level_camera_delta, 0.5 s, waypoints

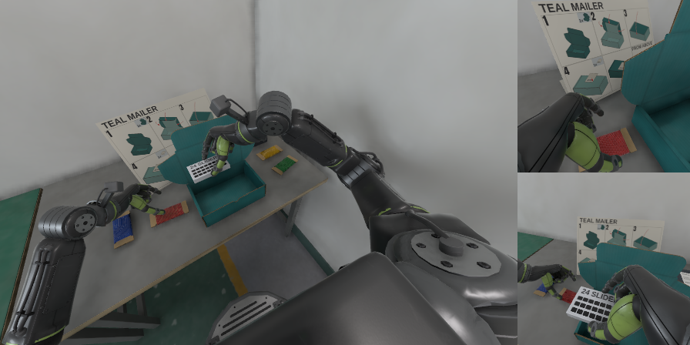R -131 320 328, -48 82 -31, -54 0 84, 34, tips 15 13 125, 15 78 126, 6 45 62, -10 42 56, -22 41 51. L -329 483 315, 51 82 26, 48 -1 -88, 49, tips 15 -3 124, 15 -90 125, 6 -44 75, -10 -40 66, -22 -39 60. Base. Camera 576, 0 74 68, 100 0 0

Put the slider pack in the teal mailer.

R488679575501501500485t501517498i502484498m500500500r500500500l500500500 L499501500500500500499t500500500i500500500m500500500r500500500l500500500 B500500500
